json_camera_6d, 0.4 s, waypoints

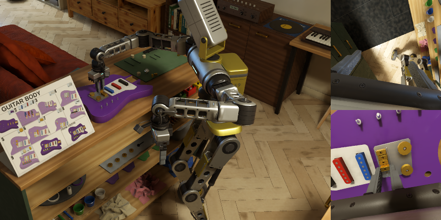R -353 -113 2023, -4 81 59, -65 43 -63, 19. L -25 153 1407, -4 81 59, -23 -58 78, 110. Base. Camera 1189, 4 -81 -59
{"right": {"position": [-0.353, -0.113, 2.023], "rotation": [0.758, 0.406, -0.511, -0.651, 0.428, -0.626], "gripper": 0.019}, "left": {"position": [-0.025, 0.153, 1.407], "rotation": [-0.972, 0.101, -0.210, -0.229, -0.581, 0.781], "gripper": 0.110}, "base": [0.000, 0.000, 0.000]}

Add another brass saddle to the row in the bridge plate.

{"right": {"position": [-0.353, -0.106, 2.029], "rotation": [0.758, 0.406, -0.511, -0.651, 0.428, -0.626], "gripper": 0.000}, "left": {"position": [-0.025, 0.154, 1.407], "rotation": [-0.972, 0.101, -0.210, -0.229, -0.581, 0.781], "gripper": 0.110}, "base": [0.000, 0.000, 0.001]}
